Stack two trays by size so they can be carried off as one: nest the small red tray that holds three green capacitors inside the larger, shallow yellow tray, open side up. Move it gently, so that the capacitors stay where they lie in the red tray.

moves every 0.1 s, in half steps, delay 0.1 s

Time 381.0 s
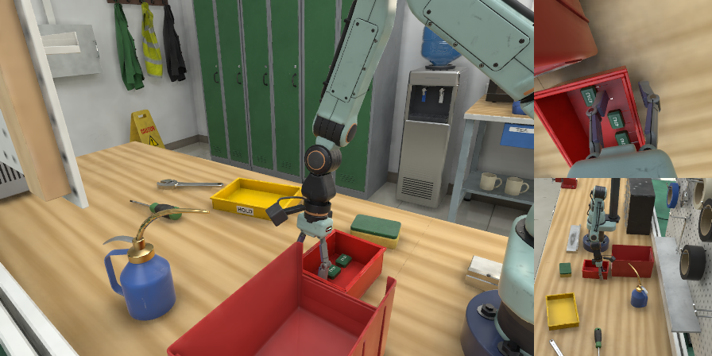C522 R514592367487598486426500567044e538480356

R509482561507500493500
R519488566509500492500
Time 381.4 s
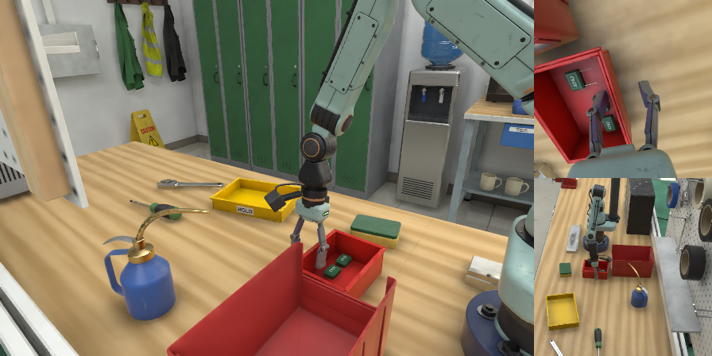C522 R516589376491599490426500567044e540479357

R512516519503500497500
R506522510
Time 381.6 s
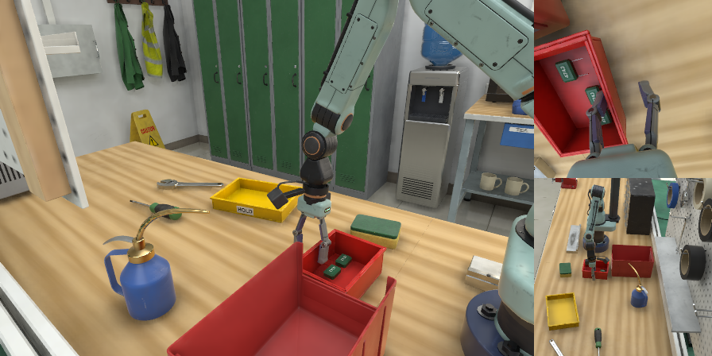C522 R517590378492599491426500567044e540480359

R503522503
R504518499
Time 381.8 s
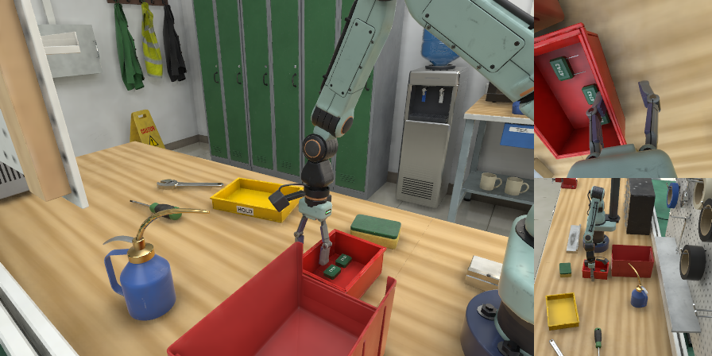C522 R518592378492599491426500567044e539481359

R509510492
R517506483
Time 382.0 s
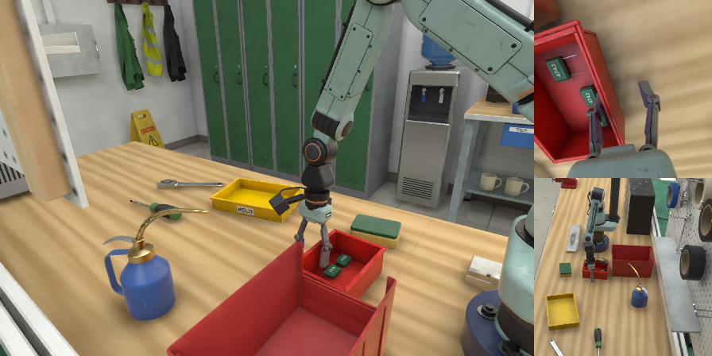C522 R518593378492599491426500567044e539482359

R521502476
R524500473
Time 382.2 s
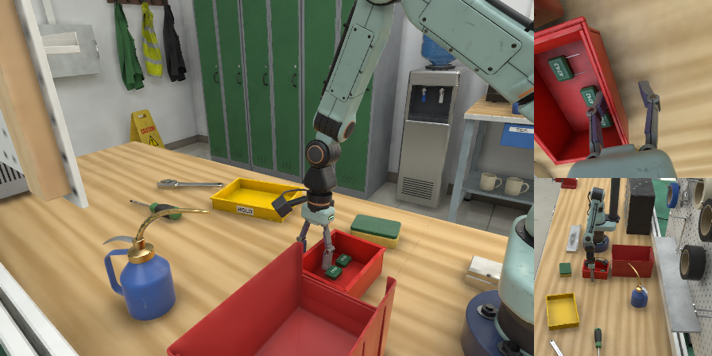C522 R519594377492599491426500567044e539482359

R520500477
R514498485
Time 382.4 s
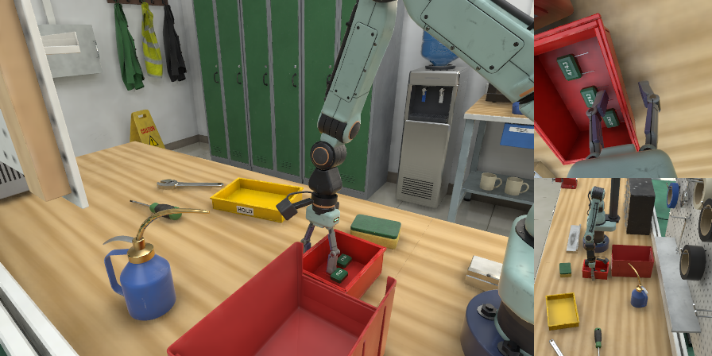C522 R522594375492599491426500567044e539481358

R505490493
R497482505
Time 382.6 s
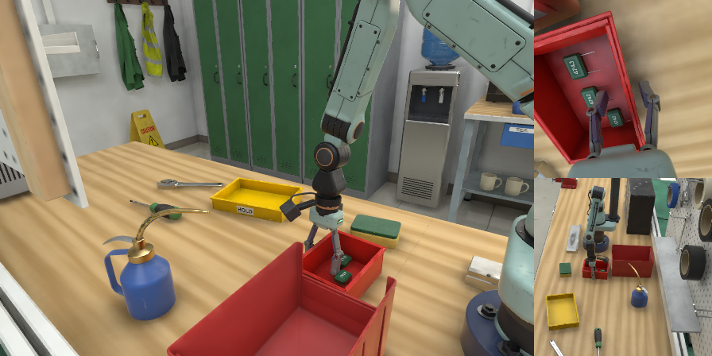C522 R522593374492599491426500567044e539480358

R494476524501500499500
R496476544504500496500
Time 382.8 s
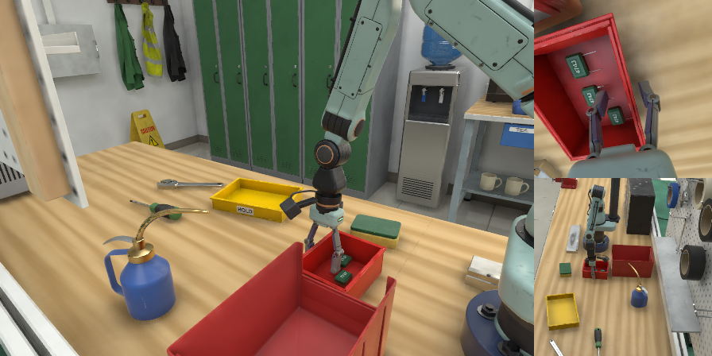C522 R522592374492599492426500567044e540480358

R504482558506500495500
R513490563506500492500
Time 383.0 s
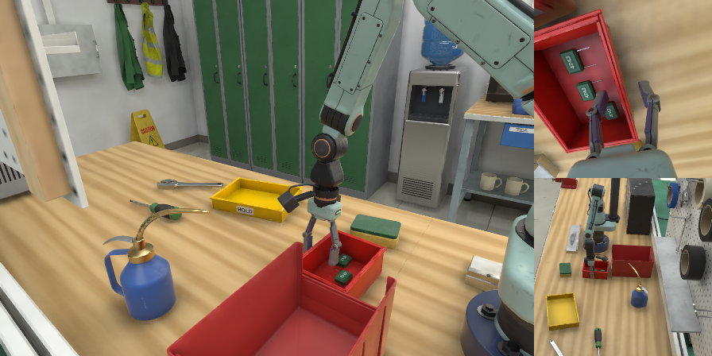C522 R522590379493600493426500567044e541479358

R518500551506500492500
R516508536506500495500
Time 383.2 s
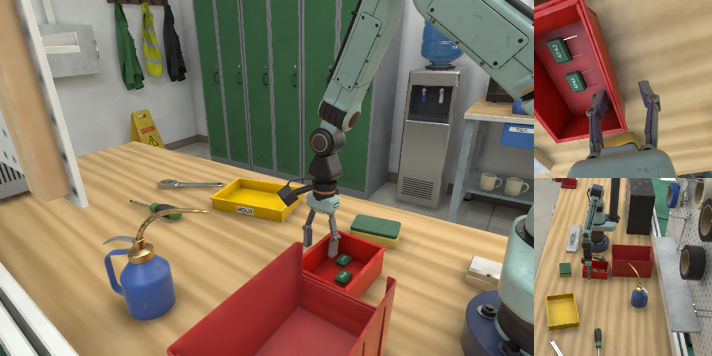C522 R523589384496600495426500567044e541479359

R510516518
R505522509
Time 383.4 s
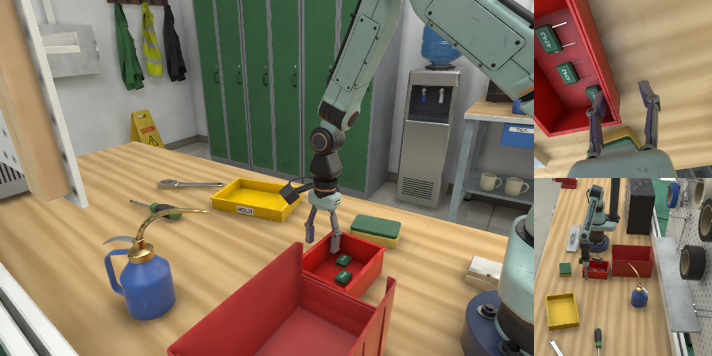C522 R524590385496600496426500567044e541480360

R503522503
R504518499
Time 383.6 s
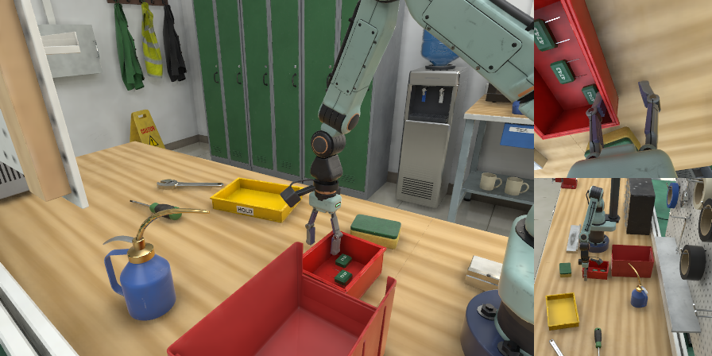C522 R524592386497600496426500567044e540481360

R509510492
R517506483
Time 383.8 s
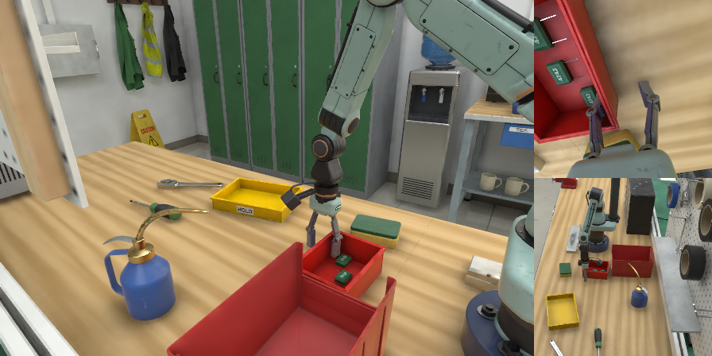C522 R525593386497600496426500567044e540482361

R521502476
R524500473
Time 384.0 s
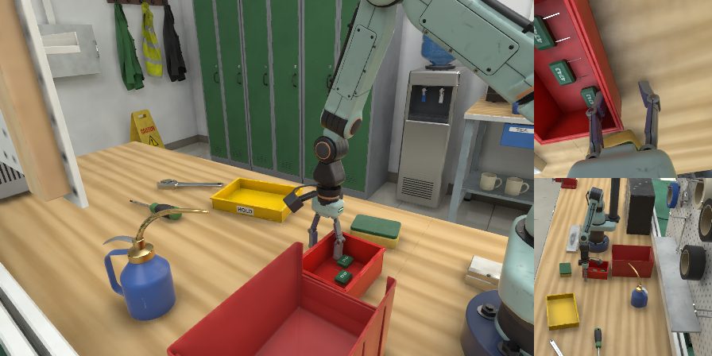C522 R526594384497600496426500567044e540482361

R520500477
R515500484
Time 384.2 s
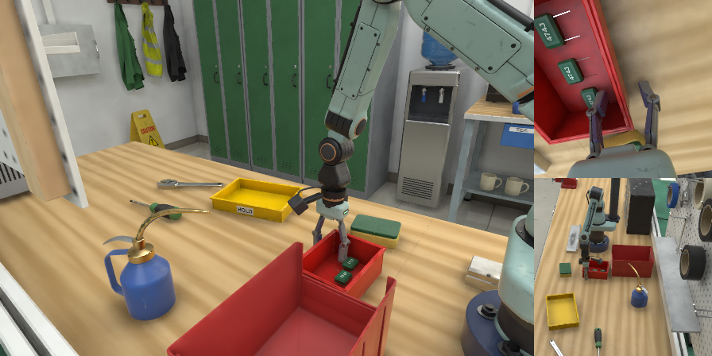C522 R528594382497600496426500567044e540481360

R509500489
hold
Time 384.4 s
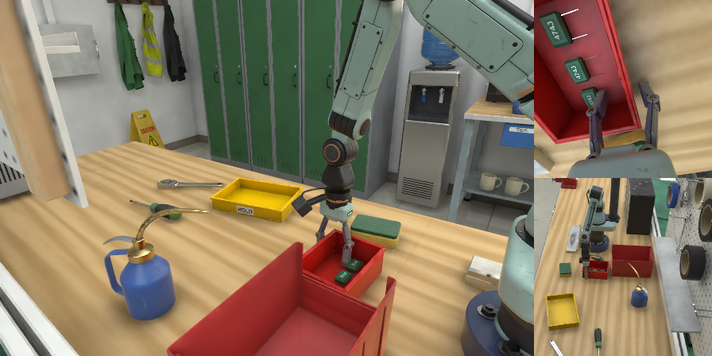C522 R529594381496600497426500567044e540480360

hold
hold
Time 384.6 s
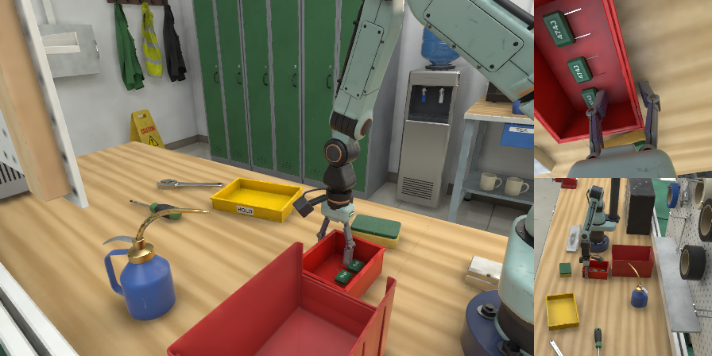C522 R529594381497600496426500567044e540480360

hold
R496484504
R491464508499500501500
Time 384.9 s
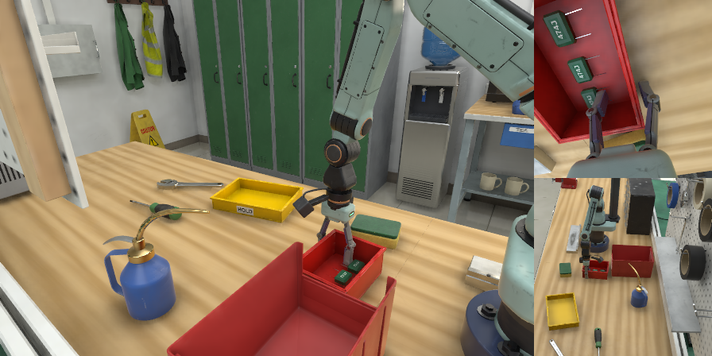C522 R529594381497600496426500567044e540480360

R488436508497500503500
R487416501493500507500
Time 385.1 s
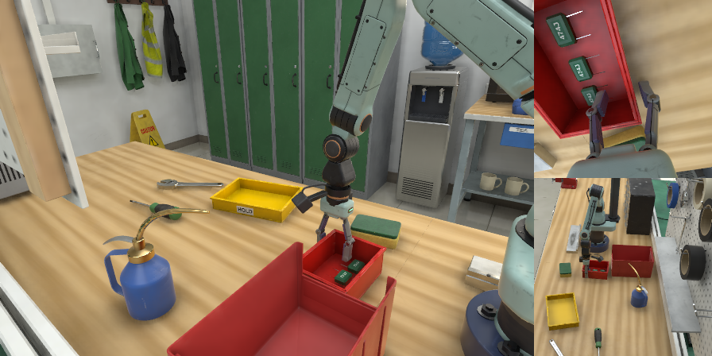C522 R528589381496600496426500567044e542478358

R498410483487500512500
R512414462479500519500
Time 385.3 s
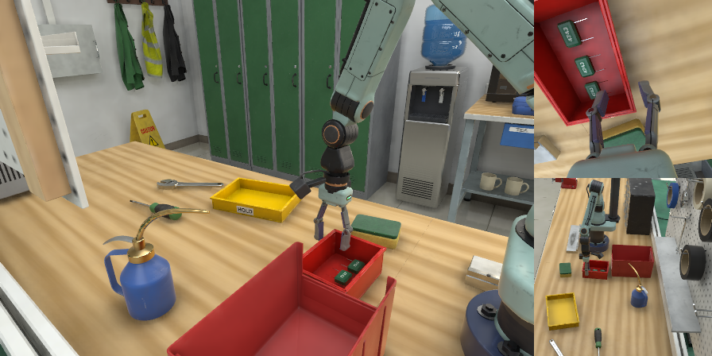C522 R527584381495600494426500567044e544475357

R531436435472500522500
R546462416469500528500
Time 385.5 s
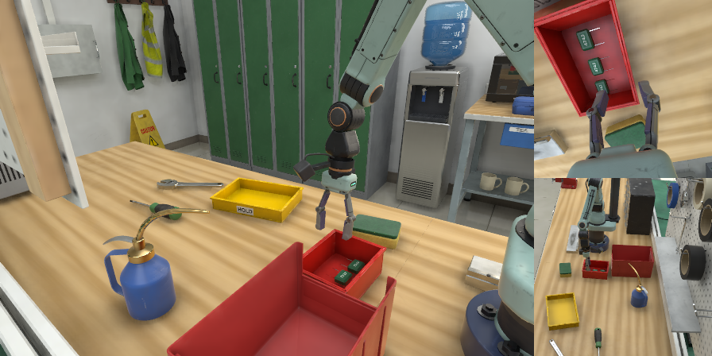C522 R529576377488598487426500567044e552469354

R554494407470500527500
R552518408473500524500
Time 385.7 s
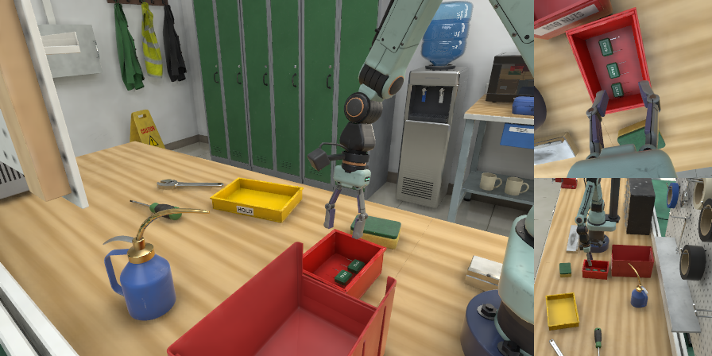C522 R533575370481596479426500567044e557466354

R537542427479500519500
R522556446
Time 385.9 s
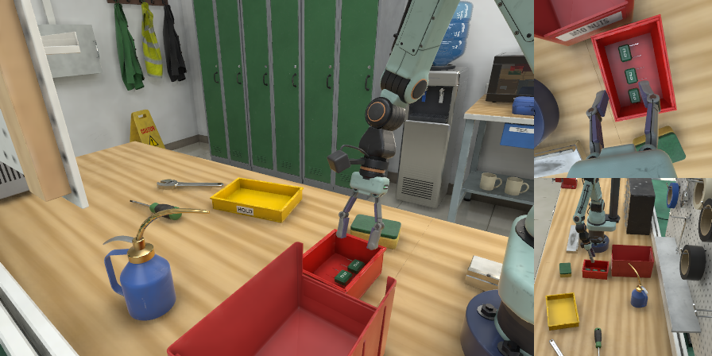C522 R536576365476594474426500567044e557466355

R507558469493500507500
R501552480
